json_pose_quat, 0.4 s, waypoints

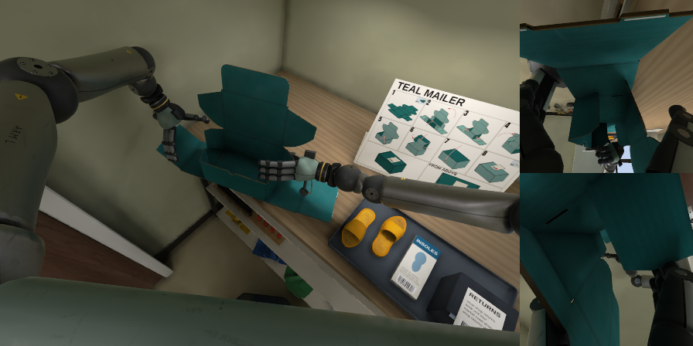R 574 9 926, 33 93 -17, -85 38 38, 126, tips 0 -76 144, 23 76 145, 0 76 146, -23 75 146. L 650 306 905, -11 -44 -89, 90 -42 10, 126, tips 0 97 129, 23 -95 133, 0 -95 133, -23 -95 133. Base. Head 6 54. Camera 127 7 1481, 58 6 -82, 10 -99 0
{"right": {"position": [0.574, 0.009, 0.926], "rotation": [0.443, -0.309, 0.701, 0.466], "gripper": 0.126, "thumb": [0.000, -0.076, 0.144], "index": [0.023, 0.076, 0.145], "middle": [0.000, 0.076, 0.146], "ring": [-0.023, 0.075, 0.146]}, "left": {"position": [0.650, 0.306, 0.905], "rotation": [0.162, 0.826, 0.515, -0.164], "gripper": 0.126, "thumb": [0.000, 0.097, 0.129], "index": [0.023, -0.095, 0.133], "middle": [0.000, -0.095, 0.133], "ring": [-0.023, -0.095, 0.133]}, "base": [0.000, 0.000, 0.000], "head": [0.100, 0.951]}

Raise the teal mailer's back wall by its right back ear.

{"right": {"position": [0.571, 0.009, 0.913], "rotation": [0.450, -0.317, 0.697, 0.459], "thumb": [0.000, -0.073, 0.145], "index": [0.023, 0.069, 0.148], "ring": [-0.023, 0.076, 0.146]}, "left": {"rotation": [0.159, 0.825, 0.517, -0.164], "thumb": [0.000, 0.098, 0.129], "index": [0.023, -0.096, 0.132], "middle": [0.000, -0.096, 0.132], "ring": [-0.023, -0.096, 0.132]}, "head": [0.098, 0.950]}
